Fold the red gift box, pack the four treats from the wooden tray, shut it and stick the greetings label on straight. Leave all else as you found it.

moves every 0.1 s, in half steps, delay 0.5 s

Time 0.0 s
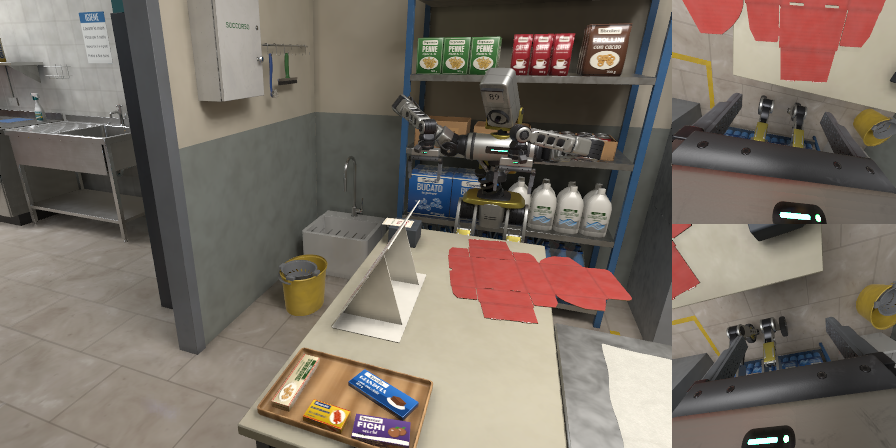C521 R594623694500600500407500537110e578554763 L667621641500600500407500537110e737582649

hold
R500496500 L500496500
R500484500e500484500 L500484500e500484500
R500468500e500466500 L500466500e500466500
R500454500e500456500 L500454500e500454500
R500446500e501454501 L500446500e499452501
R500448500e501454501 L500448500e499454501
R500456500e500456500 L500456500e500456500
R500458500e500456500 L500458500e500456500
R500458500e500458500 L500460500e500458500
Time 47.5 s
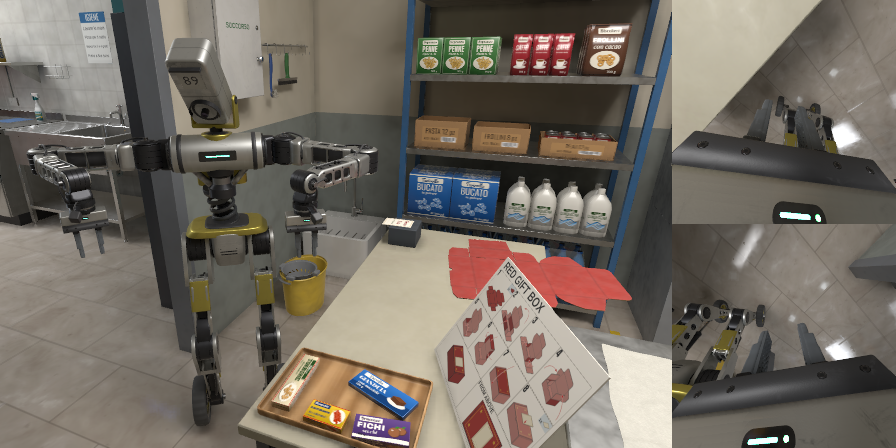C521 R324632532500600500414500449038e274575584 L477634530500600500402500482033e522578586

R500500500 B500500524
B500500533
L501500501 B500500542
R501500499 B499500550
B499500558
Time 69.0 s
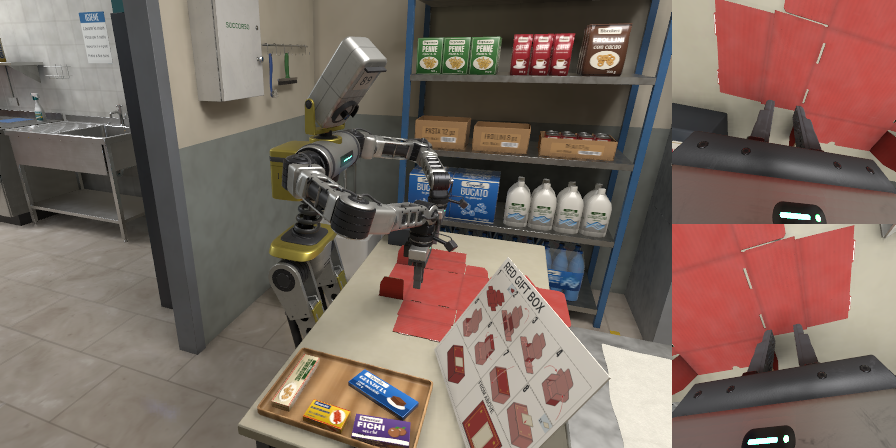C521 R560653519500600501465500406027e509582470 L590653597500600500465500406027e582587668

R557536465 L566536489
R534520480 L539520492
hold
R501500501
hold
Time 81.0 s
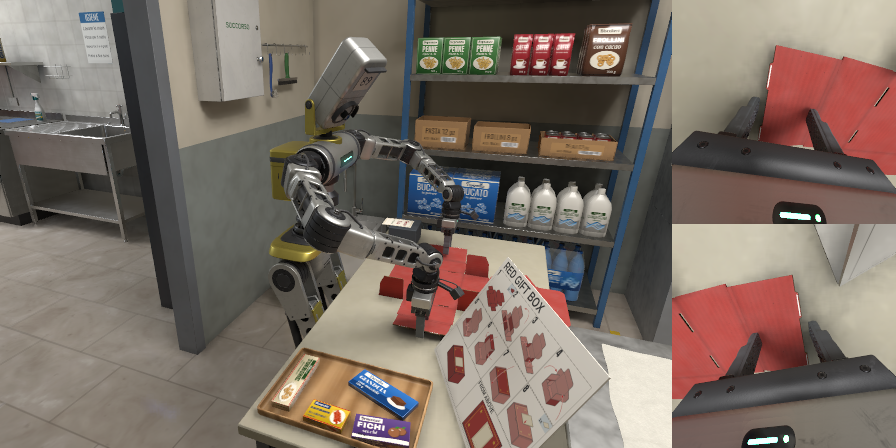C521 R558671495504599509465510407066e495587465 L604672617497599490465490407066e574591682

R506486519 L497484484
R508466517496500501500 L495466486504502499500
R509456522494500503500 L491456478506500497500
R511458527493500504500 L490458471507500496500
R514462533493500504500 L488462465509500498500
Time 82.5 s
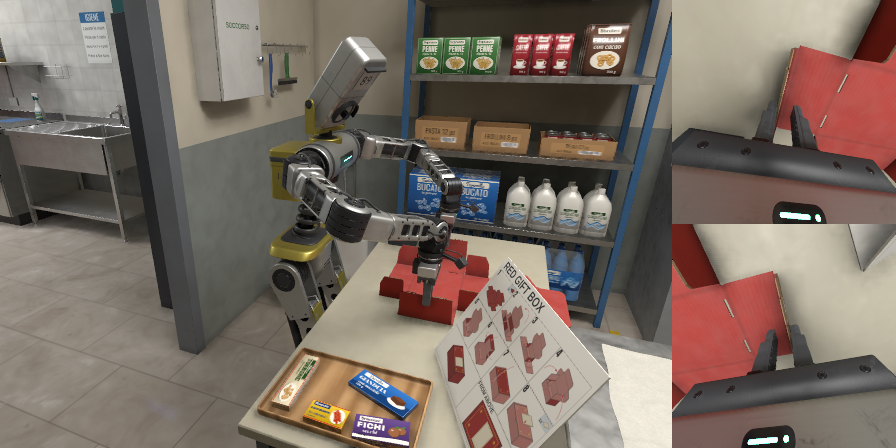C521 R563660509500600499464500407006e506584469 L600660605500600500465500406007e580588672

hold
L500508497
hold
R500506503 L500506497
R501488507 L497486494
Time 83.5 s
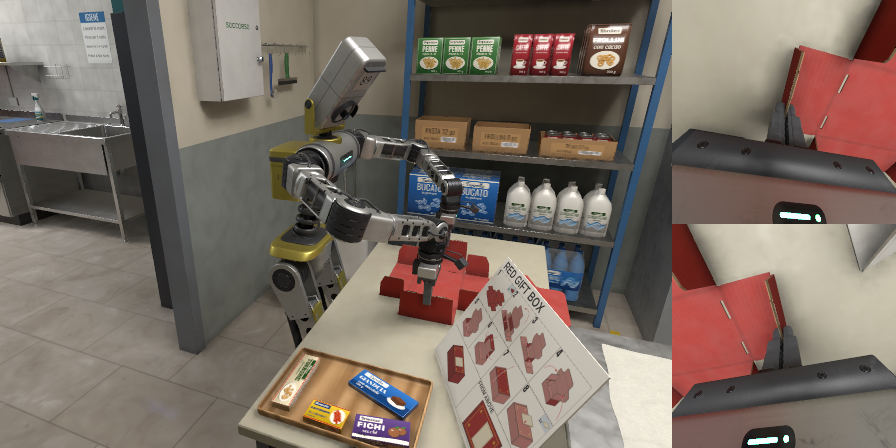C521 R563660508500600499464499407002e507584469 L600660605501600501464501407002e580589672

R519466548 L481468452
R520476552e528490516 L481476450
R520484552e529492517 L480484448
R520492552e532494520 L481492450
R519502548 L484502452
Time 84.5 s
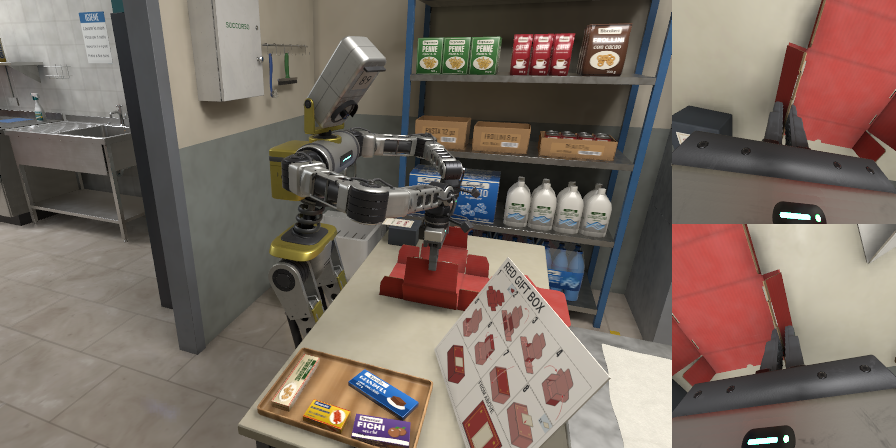C521 R569641524499600497464497407006e518576475 L594641589501600503465503407007e585581660

hold
hold
L500498500496500501500
R500496500 L500496503
R497478494 L504480507
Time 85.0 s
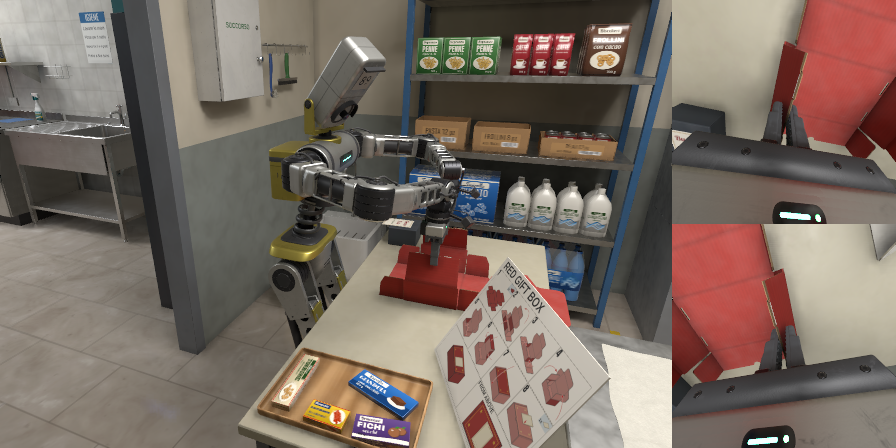C521 R571640528500600497464497407009e522576478 L592640585501600503465503407008e587581655

R496456487 L506458513
R494444484 L506444516
R494446484 L506444516
R495466488 L504464510
R499488496 L501488504
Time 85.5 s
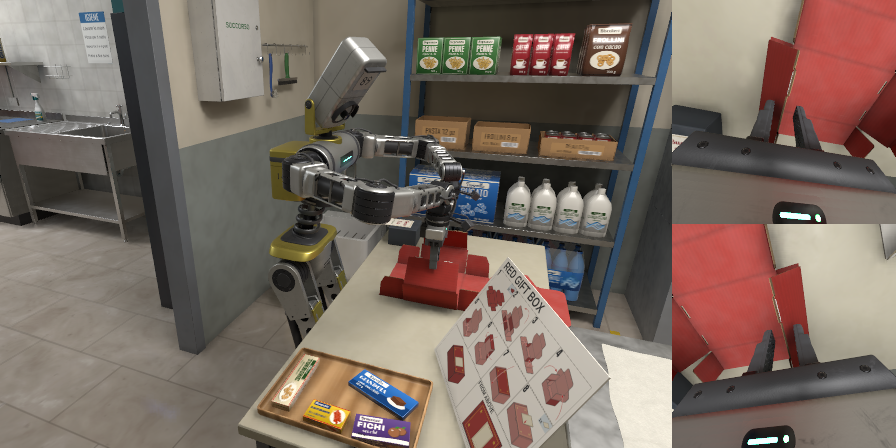C521 R571641529500600500465500407027e521577477 L592641585500600500464500407028e586582656

hold
hold
R461514516500500500493 L494520484500526500511
R422528533500500500486 L487540468500550500522
R406534539e478512485 L482548462500560500500e507514464
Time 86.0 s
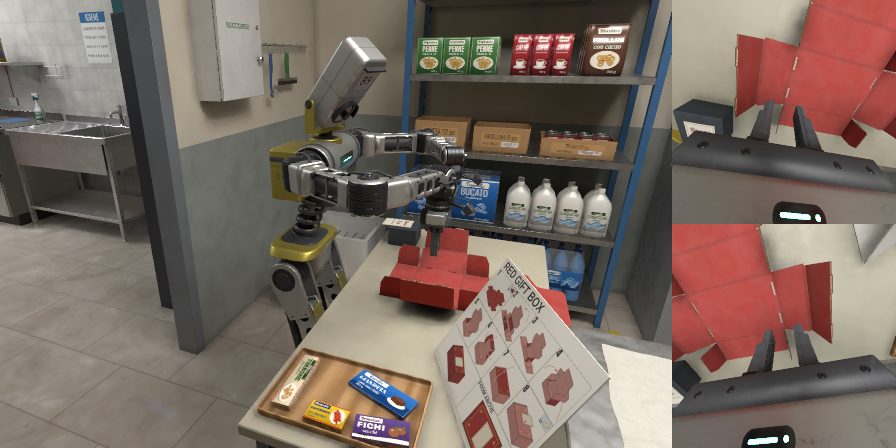C521 R569630525500600500465500406027e517572475 L593630588500600500464500407028e586577660

R409534539500500500494e483508491 L483546464500560500511
R409534539 L485546465500560500500
R409534539501500501495 L483548464500560500511
R415532537 L482546462499560499500
R426528532 L485546462499560499511
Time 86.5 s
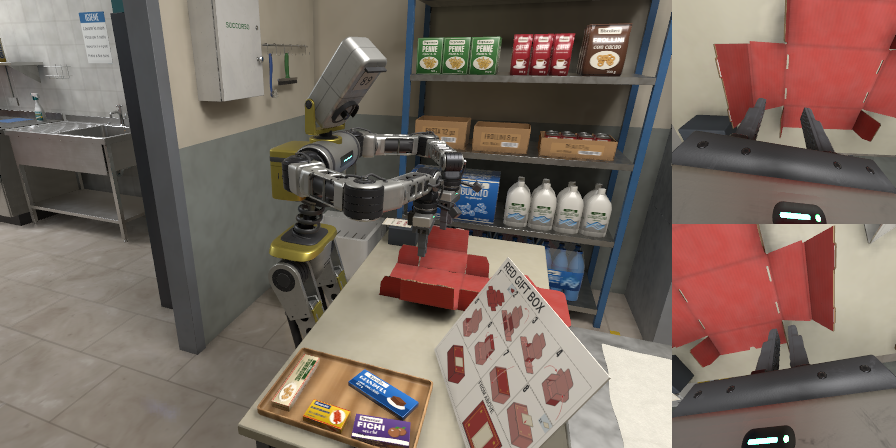C521 R559633529500600500465500406013e515573473 L592635584500600500444500417050e586579657

R455516519 L486546464500560500500
R483504508 L483546464500560500511
R499500501 L483548464500560500500e496516460
L483546464500560500511e495514459
L483546464500560500500e493516460
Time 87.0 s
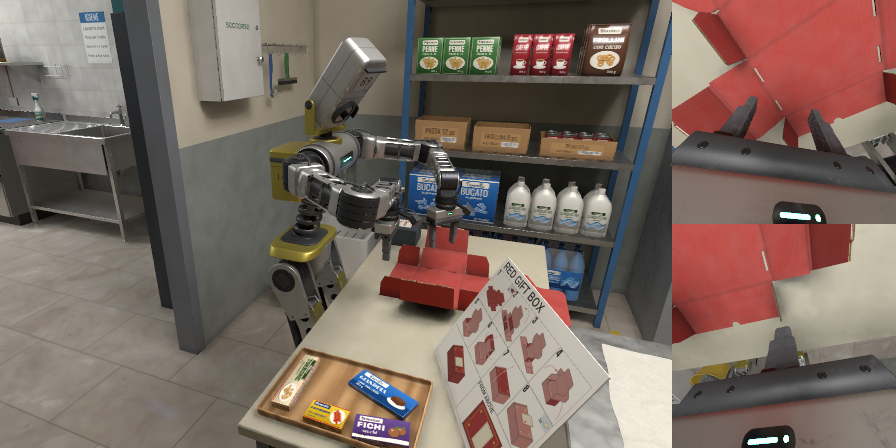C521 R535642539500600500465500406000e512578471 L587647574500600500408500460082e588584647

L485542465499556499500
L491526478499534499500
L496510493500512500500
hold
hold
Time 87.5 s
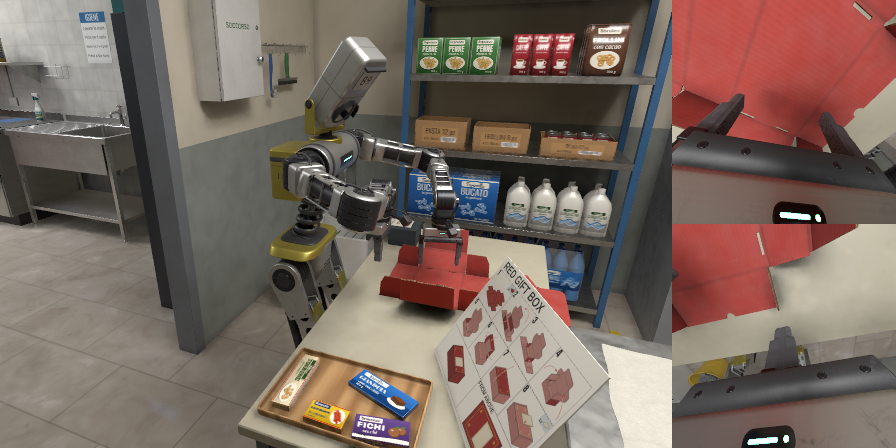C521 R531643541500600500465500406000e513579472 L583660564500600501401499515105e587590636

L501524501
L504548502
L501548501
R499506501 L500532500
R497534511 L500520500
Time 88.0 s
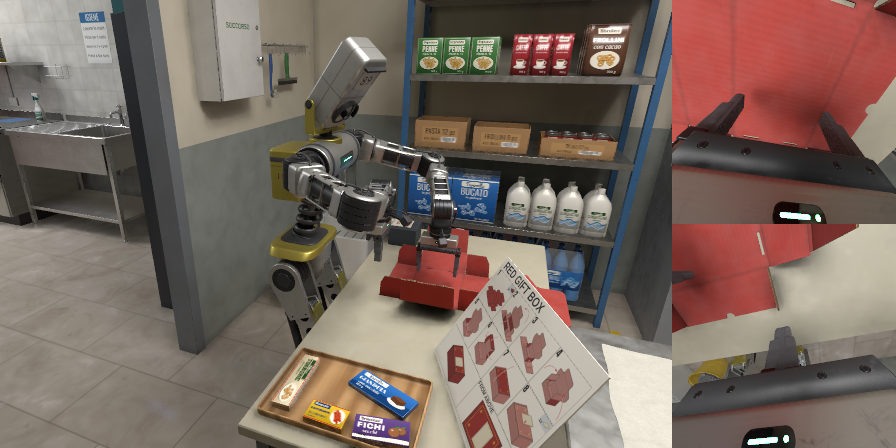C521 R531643541500600500465500406000e513579472 L582665561500600500407500536105e586592630

R495564518 L500512500
R498578515e516542515 L500510500
R501580507 L500514500
R503572500 L500518500
R504558499 L500522500
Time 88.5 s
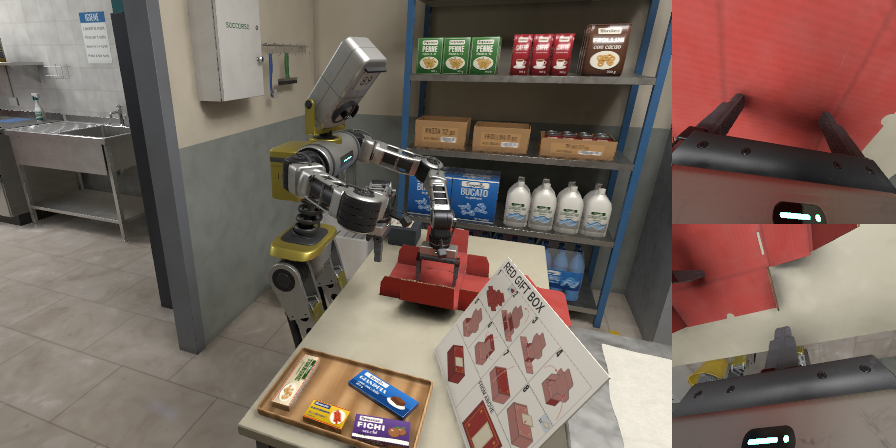C521 R531646542500600500465500406000e513581473 L582674561500600500407500536105e584597629

R510532496
R516508494
R522484491
R527468489
R533462486499502499500
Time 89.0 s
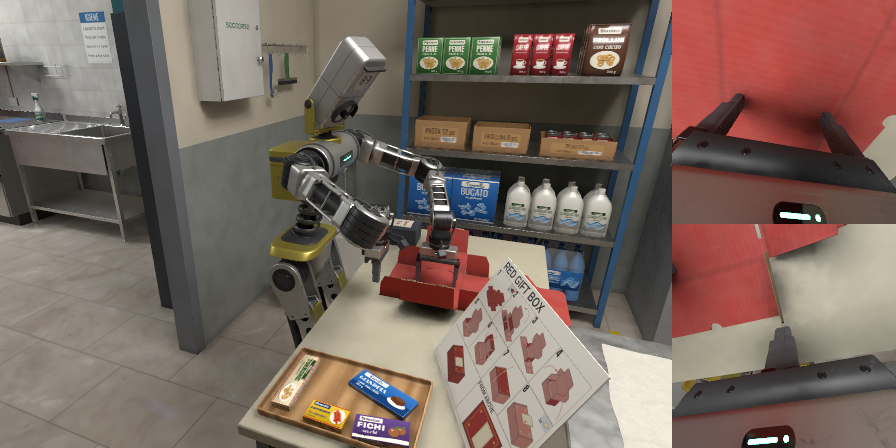C521 R531664544500600500465500406000e516590476 L582674561500600500407500536105e584597629

R538464485
R539470484
R543474482 L497522503500502500500
R546478482e504478499
R549482483e506480500
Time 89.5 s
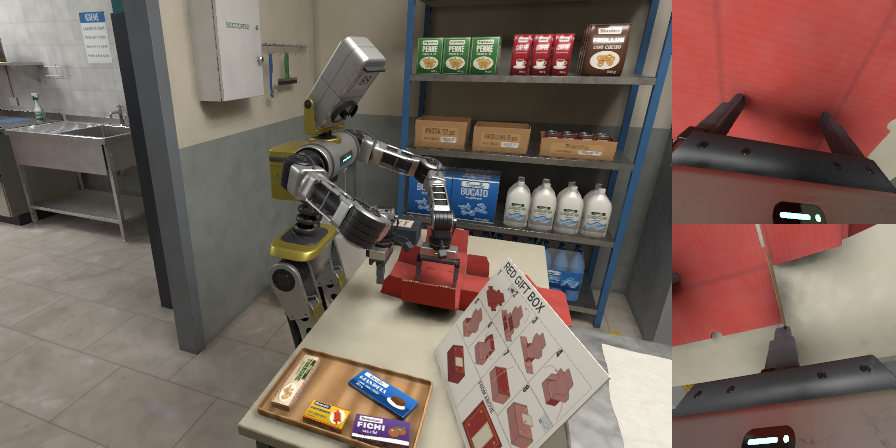C521 R535663543499600500465500406000e515590475 L582674560500600500406500535104e584598629

R550490481e506484500
R549498480
R548506481
R545512481
R542520481
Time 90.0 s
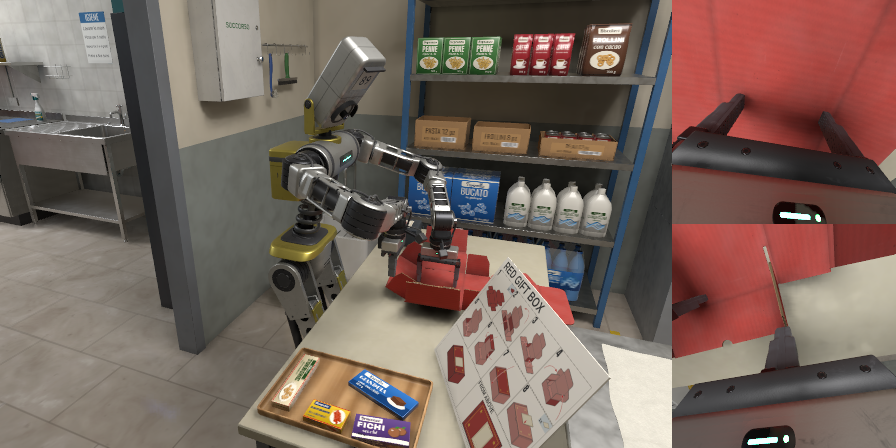C521 R543655539499600500464500407000e516585475 L582674560500600500406500535104e584598629

R538526482
R522524488
hold
hold
hold
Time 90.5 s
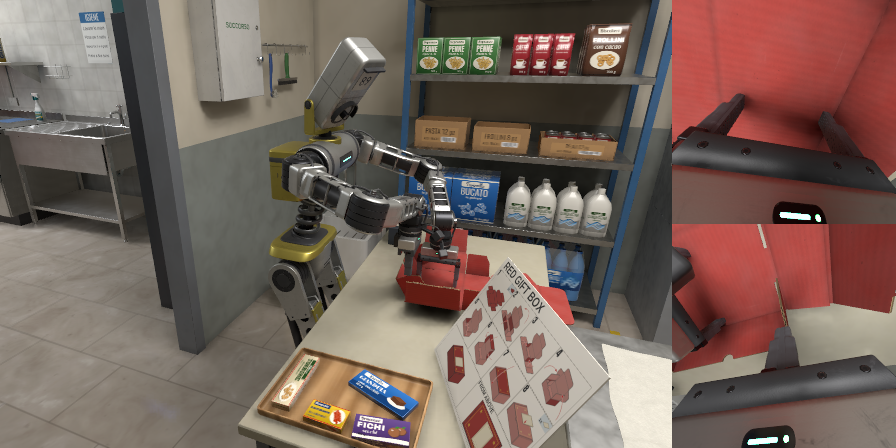C521 R555653535501600500464500407000e518582475 L582674560500600500406500535104e584598629

R493496498
R497474494
R524454470
R551448449
R574464444e504476502
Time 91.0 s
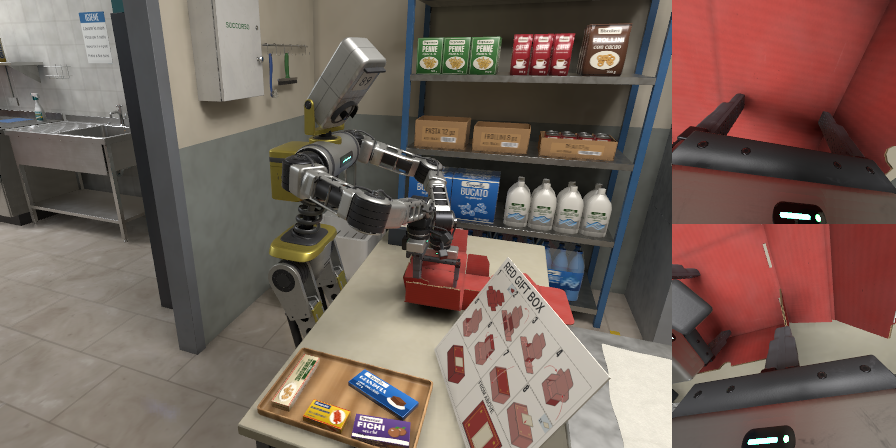C521 R560654534502600499464500407000e519582476 L582674560500600500406500535104e584598629

R590484453e529484520
R600496461
R601500463
R599502464
R601506468
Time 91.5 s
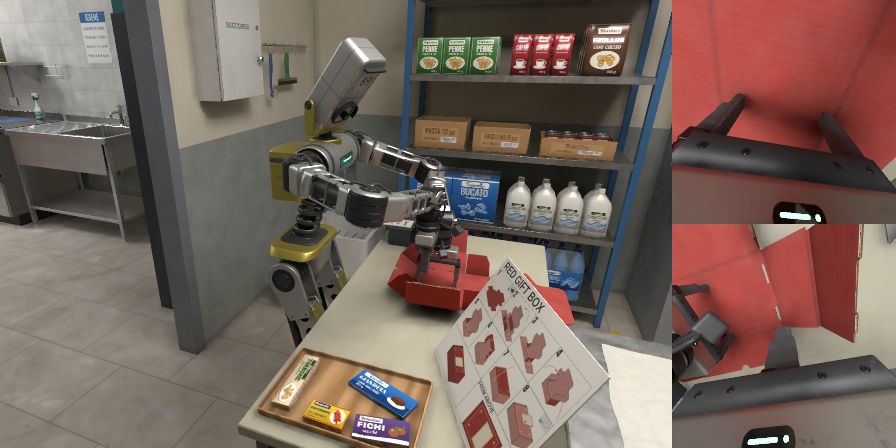C521 R566644526500600500464500407000e517578475 L582674560500600500406500535104e584598629

R599520475
R593538483
R571564492
R547586498e533544570
R524590500e519544553
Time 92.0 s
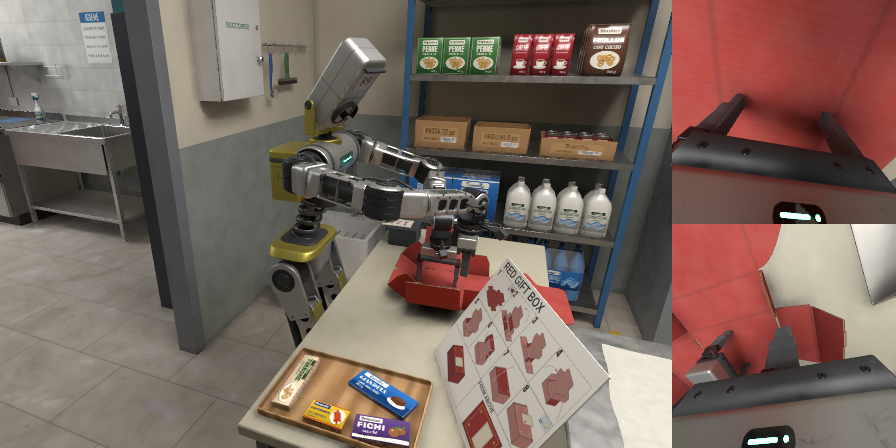C521 R592643516500600500464500407000e527578483 L582674560500600500406500535104e584598629

R507580502e510540534
R496554504
R485528508
R480496510
R473476511
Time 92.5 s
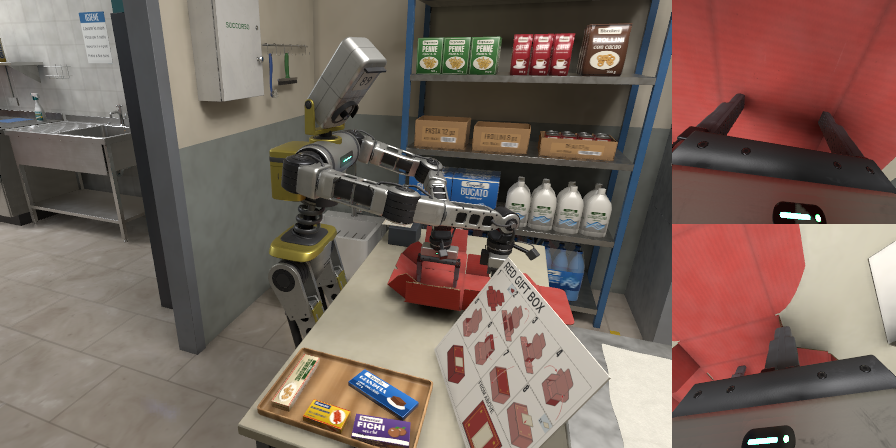C521 R611660513500600500464500407000e541589505 L582674560500600500406500535104e584598629

R467468514
R465468515
R462476518500500500500
R459480518499500496500 L503522503
R455484519496498493500
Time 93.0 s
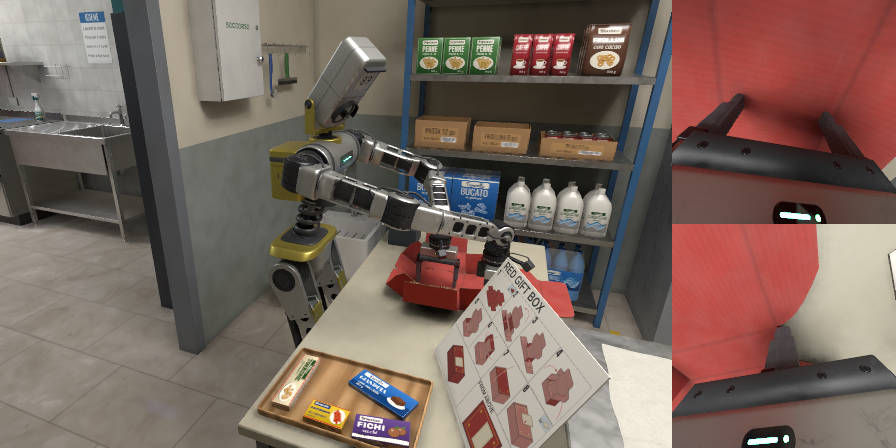C521 R608664514501600499464500407000e540591503 L582674560500600500407500536104e584598629

R454488520495498491500
R452496519496500490500e469482463
R452502519496500490500
R452508519496500490500
R452514519498500491500
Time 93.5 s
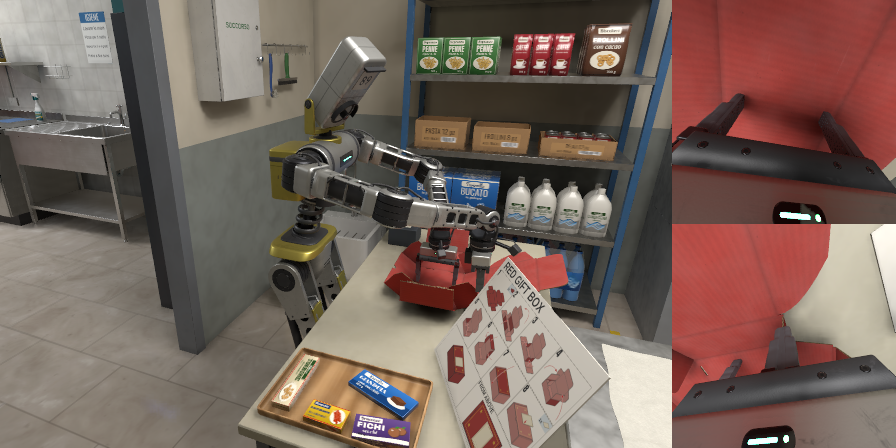C521 R601655517506600498464500407000e534585492 L582674560500600500407500536105e584598629

R454520518499500496500
R458526516
R471528510
R487526504
R496524498
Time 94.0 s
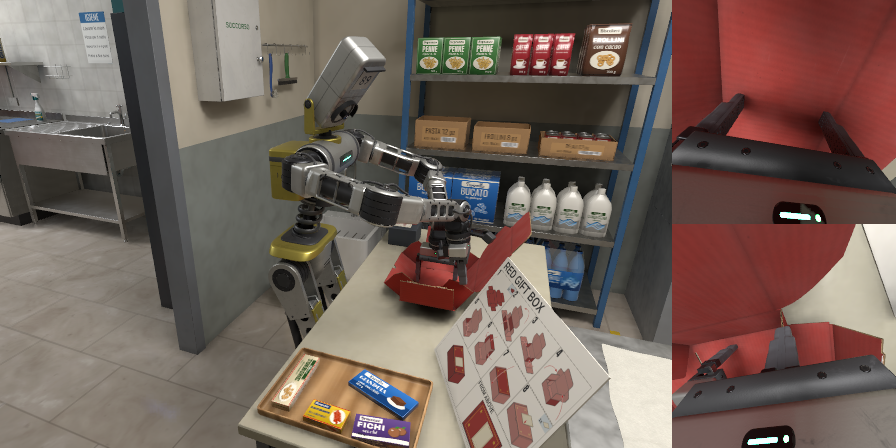C521 R590652522519598493464500407000e526580482 L582674560500600500407500537105e584598629

hold
hold
hold
L501506501
L499484501
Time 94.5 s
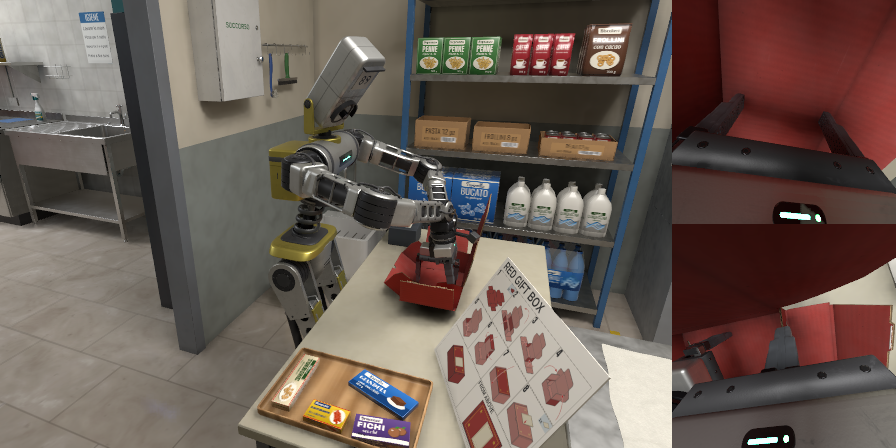C521 R583653525521598493464501407000e523581479 L582674560500600500407500536105e584598629

L494446505
L491412511500500500497e516452523
L489408526500500500500e517446533
L485420543500500500493e513452547
L482448570
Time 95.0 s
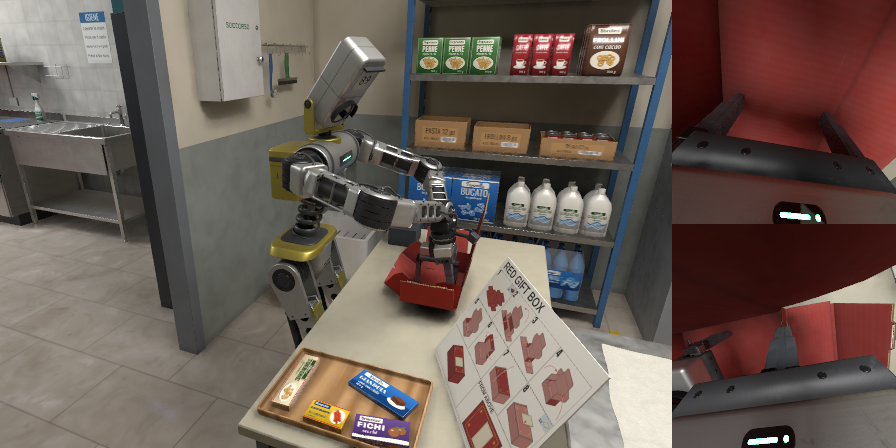C521 R583654525520598493464501407000e523581479 L581673561500600500407500536105e584597629

L480474588501500501493
L478490598
L478496595501500501497
L486518574
L496538547
